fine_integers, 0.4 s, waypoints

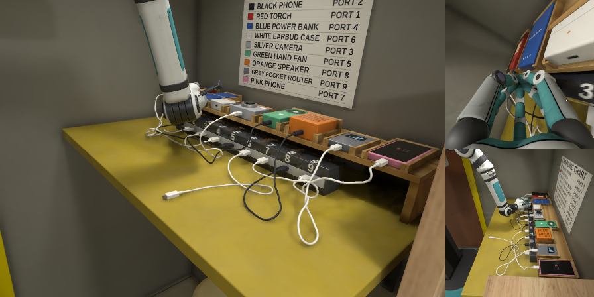R 731 198 119, 63 77 -11, -37 17 -91, 6, tips 0 -11 146, 10 -4 144, 6 8 145, -7 11 145, -9 -4 144. Base. Camera 196 -578 300, 62 71 -34, 76 -64 5
73139,19759,11880,-14422,8731,-2154,637,0,-1148,14589,1027,-409,14408,564,751,14466,-659,1085,14542,-913,-373,14436,0,0,0

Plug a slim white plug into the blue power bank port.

73238,19740,10773,-14428,8742,-2158,0,0,-578,14286,556,-213,14140,257,343,14167,-281,435,14113,-414,-153,14117,-15,-10,0
